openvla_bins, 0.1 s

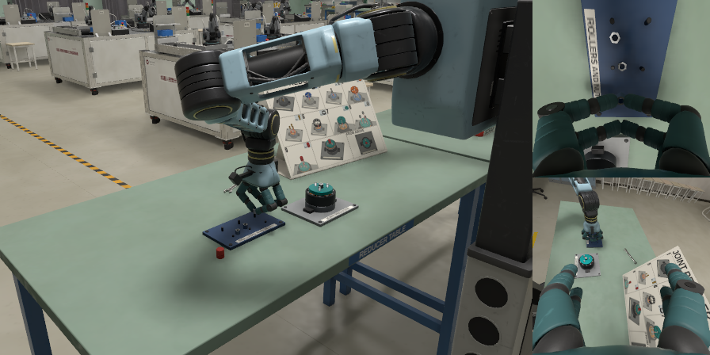R 261 -322 1287, -75 65 -8, -51 -50 70, 112, tips 19 -66 131, 19 66 131, -19 66 131, -19 -66 131. L -12 84 1127, 0 92 39, -70 -28 66, 5, tips 19 10 108, 19 -11 108, -19 -6 107, -19 6 107. Base. Camera 525, -1 -93 -37

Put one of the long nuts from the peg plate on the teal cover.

128 128 128 128 128 128 255 128 128 128 128 128 128 128 128 128 128 128 128 143 117 131 137 140 139 0 128 128 128 128 128 128 128 128 128 128 128 128 128 128 128
